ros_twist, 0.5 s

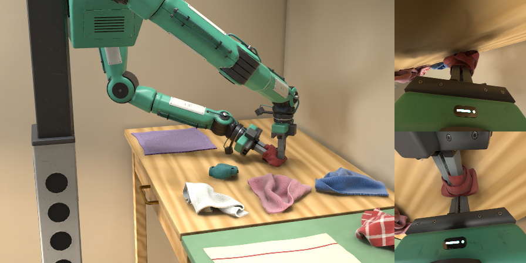R 636 -6 174, -1 -2 -100, 63 77 -2, 3. L 608 13 171, 70 -56 -44, 71 60 38, 4. Base. Camera -136 -1748 846, 25 92 -30, 97 -26 0

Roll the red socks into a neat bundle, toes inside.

right_twist: {linear: {x: 0.000, y: -0.001, z: -0.006}, angular: {x: 0.00, y: 0.00, z: 0.00}}
right_gripper: {position: 0.006}
left_twist: {linear: {x: 0.000, y: 0.000, z: 0.000}, angular: {x: 0.00, y: 0.00, z: 0.00}}
left_gripper: {position: 0.003}
cmd_vel: {linear: {x: 0.000, y: 0.000}, angular: {z: 0.000}}
